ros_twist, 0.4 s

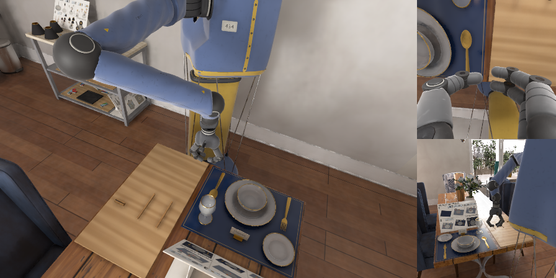R 480 -171 918, 2 3 -100, -55 -83 -4, 15, tips 0 -19 159, 15 18 160, -15 18 160. Camera 1159 -369 1758, -68 20 -70, 18 98 10

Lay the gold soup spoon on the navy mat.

twist: {linear: {x: -0.043, y: -0.068, z: 0.087}, angular: {x: -0.05, y: 0.01, z: 0.00}}
gripper: {position: 0.015}
thumb: {thumb_x: 0.000, thumb_y: 0.000, thumb_z: 0.000}
index: {index_x: 0.000, index_y: 0.000, index_z: 0.000}
middle: {middle_x: 0.000, middle_y: 0.000, middle_z: 0.000}
